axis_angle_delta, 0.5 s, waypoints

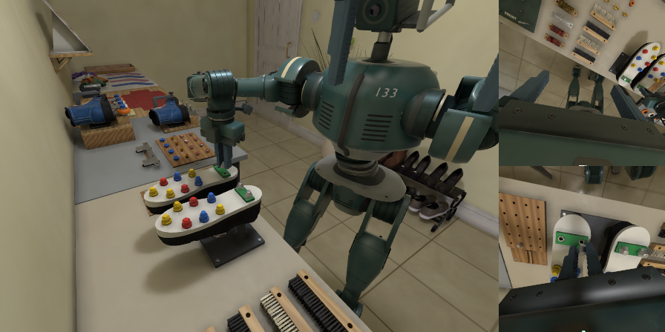R 353 -231 193, -1 0 -100, -13 99 0, 16. L 470 152 481, 0 0 -100, 0 -100 0, 110. Base. Camera 728 203 527, -63 -58 -52, -68 74 1

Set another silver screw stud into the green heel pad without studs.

right position: 0.0 0.0 -1.9; rotation: 0.40 -0.14 -0.91 1.1; gripper: 0.0
left position: 0.0 0.0 0.0
